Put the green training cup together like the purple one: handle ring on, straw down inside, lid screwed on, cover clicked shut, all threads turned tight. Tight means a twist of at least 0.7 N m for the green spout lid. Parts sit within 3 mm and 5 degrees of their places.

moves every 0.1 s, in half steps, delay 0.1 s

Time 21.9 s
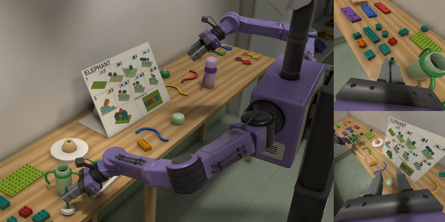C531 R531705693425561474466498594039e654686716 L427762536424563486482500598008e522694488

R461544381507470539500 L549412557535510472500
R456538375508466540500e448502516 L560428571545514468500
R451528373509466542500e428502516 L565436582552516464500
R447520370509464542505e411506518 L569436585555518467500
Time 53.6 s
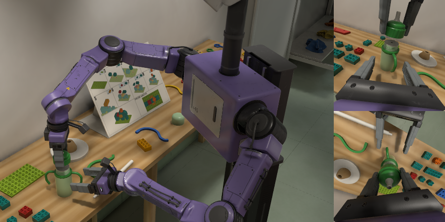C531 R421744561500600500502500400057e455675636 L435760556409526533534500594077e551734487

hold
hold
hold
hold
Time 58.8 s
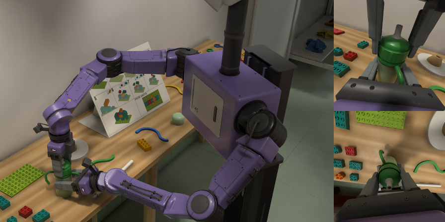C531 R421754561500600500535500594057e454688637 L419766562409527532534501594056e538735500

R500504500500642500500
R500504500500640500500
R500504500500630500500
R500504500500614500500
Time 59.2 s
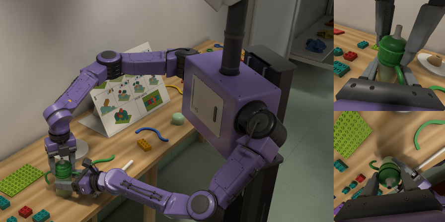C531 R421754561500600500593500537057e454690638 L419766562409526532534501594056e538736500

R500504500500576500500
hold
hold
hold
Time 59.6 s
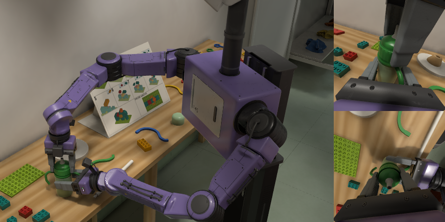C531 R421754561500600500600500496057e454692638 L419766562409526532534501594056e539736500

hold
R500504500500502500513
hold
hold
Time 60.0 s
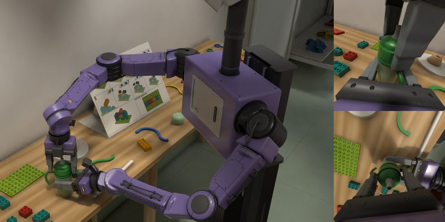C531 R421755561500600500600500495070e454692638 L419766562409526532534501594056e538736500

R500498500
R500498500500482500500
R500496500500452500500
R500496500499416498500
R500496500499388498500
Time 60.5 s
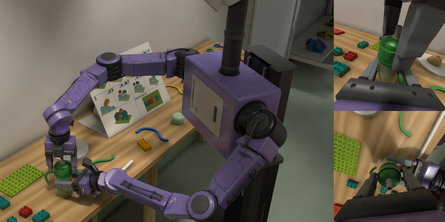C531 R421755561500600500600500505070e454692638 L419766562409526532534500594056e539736500

R500498500500372500500
R500500500500364500500
R500500500500362500500
R500500500500362500500
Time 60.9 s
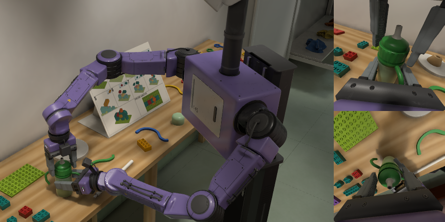C531 R421754561500600500573500569070e454689637 L419766562409526532534501594056e539736500

R500500500500362500500
R500500500500362500500
R500500500500362500500
R499498503500362500500e500492500
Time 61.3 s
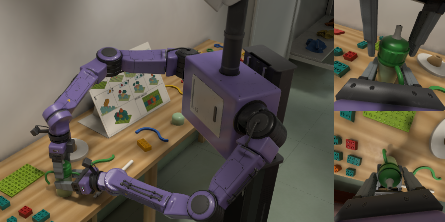C531 R421755561500600501499499600070e454686636 L419766562409526532534501594056e539736500

R500500500499362498500
R498500501499362498500
R500500500500362500500
R500498500500362500500
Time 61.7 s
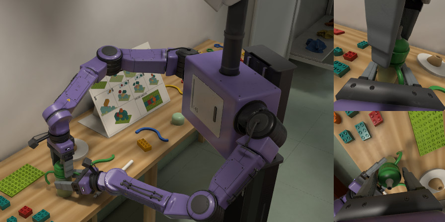C531 R421755561500600501426500567070e454685636 L419766562409526532534501594056e539736500

R500500500500362500500
R500500500500362500500
R500500500500362500500
R500500500500362500500
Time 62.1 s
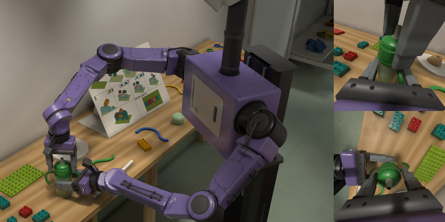C531 R421754561500600501400500492070e454683636 L419766562409526532534500594056e539736500

R500500500499362498500
R500500500499362498500
R502500499500368500500
R500500500500378500500
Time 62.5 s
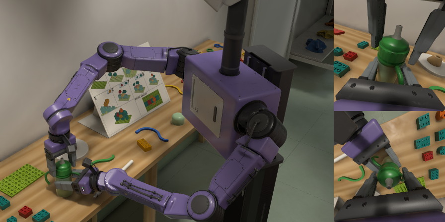C531 R421754561500600500439500421070e454681636 L419766562409526532534501594056e539736500

R500500500500406500460
R500498500500446500460
R499498498500478500460
R500498500500496500490
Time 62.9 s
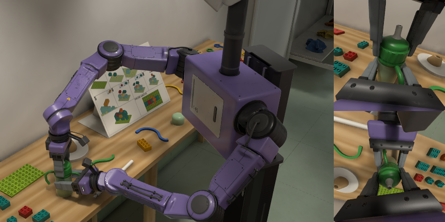C531 R421755561499600500494500400057e454680635 L419766562409526532533501594056e539736500

R500500500500516500490
R500502500500548500490
R500504500500584500500
R500504500500614500500e499512503
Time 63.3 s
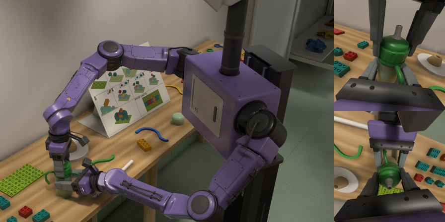C531 R421755561499600500487500401057e454680635 L419766562409526532534500594056e539736500

R500504500500630500500
R500504500500638500500
R500504500500638500500
R500504500500640500500
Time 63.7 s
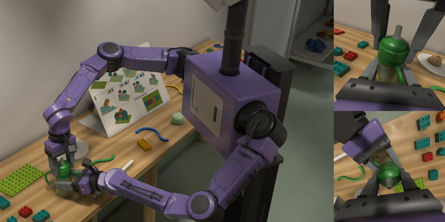C531 R421755561500600500425500434057e454681636 L419766562409526532534500594056e538736500

R500504500500640500500
R500504500500640500500
R500504500500640500500e497516499
R500504500500640500500
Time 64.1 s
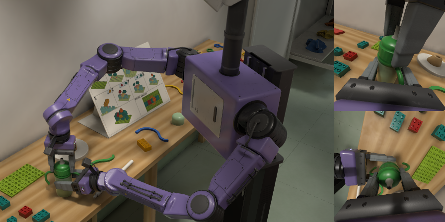C531 R421755561500600500401500511057e454683636 L419766562409527532534500594056e538736500

R500504500500640500500
R500504500500640500500
R500504500500640500500
R500504500499640498500
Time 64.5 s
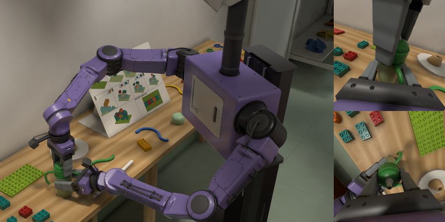C531 R421755561500600500440499580057e454685636 L419766562409527532534500594056e538736500

R500504500499640498500
R500504500499640498500e499522503 Le503502501
R500504500500640500500
R500504500500640500500
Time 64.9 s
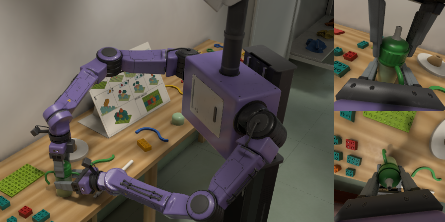C531 R421755561500600500519500598057e454687637 L419766562409527532534501594056e538735500

R500504500500638500500
R500504500500638500500
R500504500500640500500
R500502500500640500500
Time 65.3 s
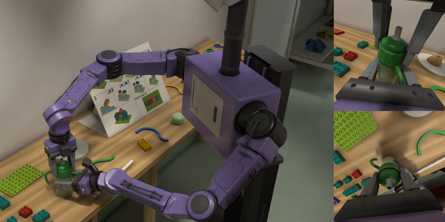C531 R421755561500600500585500553057e454690637 L419766562409526532534501594056e538735500

R500502500500634500500
R500502500500622500500
R499502498498594501500
R500502500500560500500
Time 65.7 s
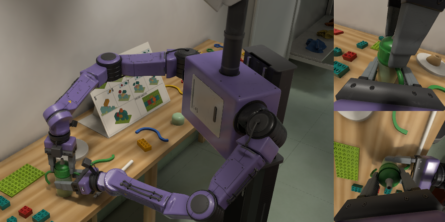C531 R421755561500600500598500479057e454693638 L419766562410526534536500593056e538735499

hold
R498502501500516500500
hold
hold
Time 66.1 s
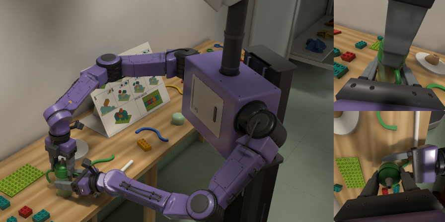C531 R421755561500600500590500457057e454693638 L419766562410526536537500593057e538734499

hold
R498502501500508500518 L499500496500492500514
hold
hold
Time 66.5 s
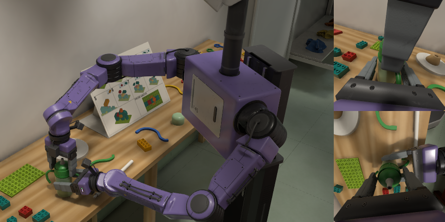C531 R421755561500600500590500456074e454694638 L419766561410526534536500593071e538735499

R502500499500504500500
R502482499 L513494495
R502452499 L540484486
R499428503494500496500 L569474474
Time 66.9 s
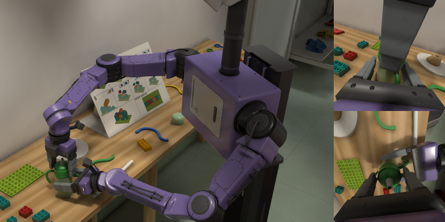C531 R421754561500600500589500454074e454694638 L420765561409526533534500594071e539736499

R496420508485500488500 L596466464
R492428513473500478500 L608464462501496497500e583492428
R490434520460502470500 L613466465501488491500e581488435
R488430525450502467500 L606472471502478480500e561482449
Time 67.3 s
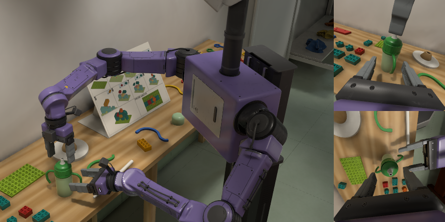C531 R420741562508599490588488454074e453689642 L436760555409527531532500595071e549734488

R488410527446502468500 L595478475499468468500e533474461
R488390525446500472500 L585486477496464459500e505468473
R488374525445502477500 L579492477494464451500
R489380523449502482500e510508552 L568496476494470453500
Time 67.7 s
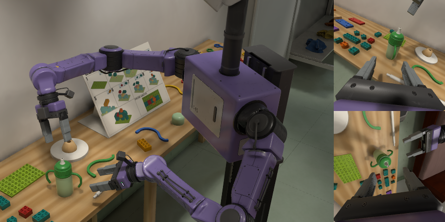C531 R418725566525588460583459462074e454691654 L452756551411543515514496599071e557731481

R490396520455502486500 L554498479494476458500
R493428515467502490500 L536500483495484468500
R496462508
L507500495
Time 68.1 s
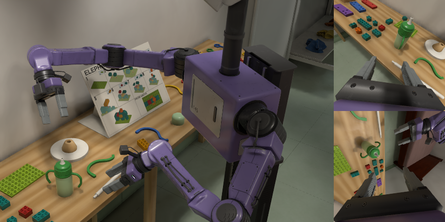C531 R417709570531573439579445473074e455692661 L461755547422563502500497600071e553725479

hold
hold
R500500500
B499500498
B495500490
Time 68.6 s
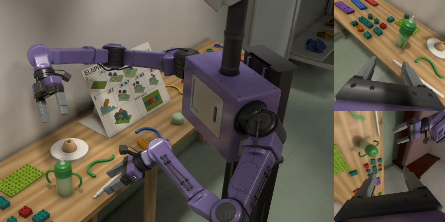C531 R417708570531572438578444474074e455692662 L461756547423564501499498600071e552724478

B489500478
R501498504 L501498504 B483501466
R503496507 B478501455
B474501445
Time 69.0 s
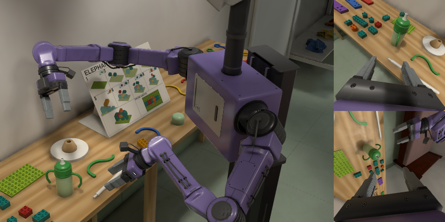C531 R419708579528572437577444469074e462692669 L462756554424564505505497600071e550724481

R502500504 B469502437
L501500502 B466502429
B463503424
R504496502 L502498503 B461503421
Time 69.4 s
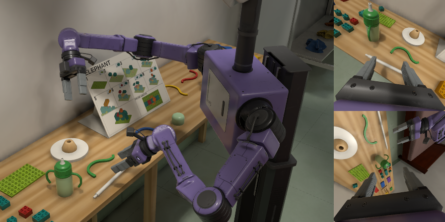C531 R429708611516572433570444456074e488692692 L467756579426564518522498597071e541724491

R501498502 B459503418
B459503419
B460503418
B461503421
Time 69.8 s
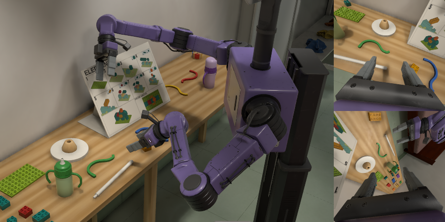C531 R452708650500572431558444441074e528692714 L481756609432564535544498590071e532724507

B463503426
B466502433
B470502440
R498500496 B474502448
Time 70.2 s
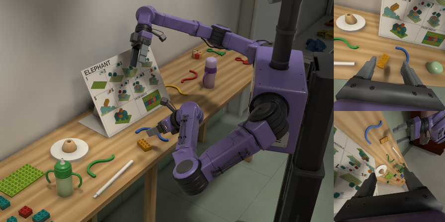C531 R481708680485572432544444430074e568692726 L500756634441564549562498578071e528724523

B479501458
R496502498 L498500499 B485501470
R495502496 L497500496 B491501481
hold
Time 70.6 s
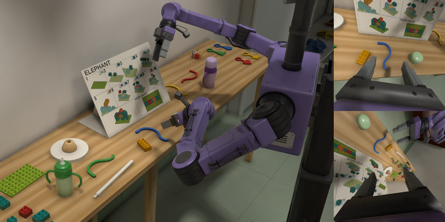C531 R500708693477572435535444425074e593692729 L514755646448564556572498570071e527724532

R495502496 L495502496
hold
hold
R502498501
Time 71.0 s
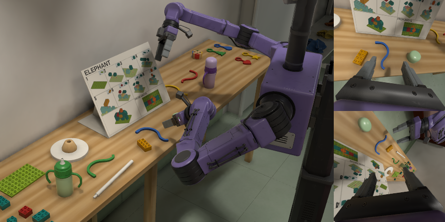C531 R501708694476572435534444425074e595692729 L515756646449564557573498569071e527724533

hold
hold
L500500500
hold
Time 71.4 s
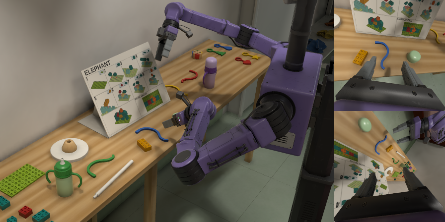C531 R501708694476572435534444425074e595692729 L515756646449564557573498568071e527724533

hold
B500500500 E507500
E529500
E562500
E597500
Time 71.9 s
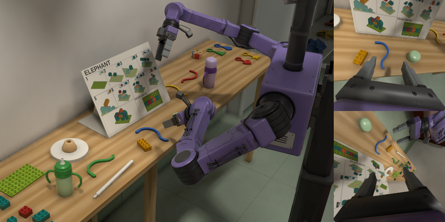C531 R501708694476572435534444425074e595692729 L515756646449564557573498568071e527724533

E623500
E637500
E635500
E617500
